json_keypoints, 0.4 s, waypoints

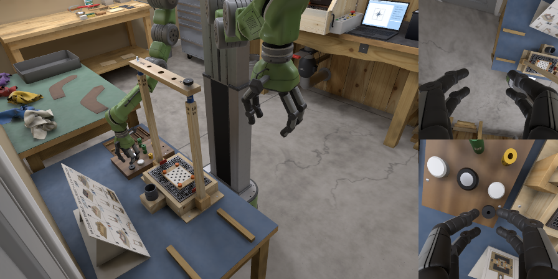R 484 -72 755, -1 0 -100, -38 92 0, 28, tips 18 -22 147, 18 22 147, -18 22 146, -18 -22 146. L 405 709 1294, 0 0 -100, 18 -98 0, 65, tips 18 41 146, 18 -41 146, -18 -41 146, -18 41 146. Base. Camera 857 1051 1663, -50 -63 -60, -76 65 -6
{"right": {"points": [484.2, -71.6, 874.6, 492.7, -93.9, 754.6, 474.4, -49.8, 754.6], "thumb": [18.3, -22.0, 146.7], "index": [18.4, 21.7, 146.8], "middle": [-18.4, 21.9, 146.4], "ring": [-18.4, -22.1, 146.3]}, "left": {"points": [405.6, 709.6, 1413.7, 413.2, 667.3, 1293.8, 397.6, 751.3, 1293.6], "thumb": [17.8, 40.6, 145.9], "index": [18.4, -40.8, 146.1], "middle": [-18.4, -41.2, 146.5], "ring": [-18.4, 41.0, 146.2]}, "base": [0.0, 0.0, 0.000]}

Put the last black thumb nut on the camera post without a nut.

{"right": {"points": [484.1, -70.6, 826.1, 493.2, -92.5, 706.1, 475.2, -48.5, 706.1], "thumb": [18.3, -22.5, 146.7], "index": [18.4, 21.6, 146.9], "middle": [-18.4, 21.8, 146.4], "ring": [-18.4, -22.2, 146.3]}, "left": {"points": [405.9, 709.7, 1413.7, 413.5, 667.1, 1293.8, 397.8, 751.6, 1293.6], "thumb": [17.8, 40.4, 145.9], "index": [18.4, -41.7, 146.1], "middle": [-18.4, -41.3, 146.5], "ring": [-18.4, 41.2, 146.2]}, "base": [-0.1, 0.1, 0.000]}
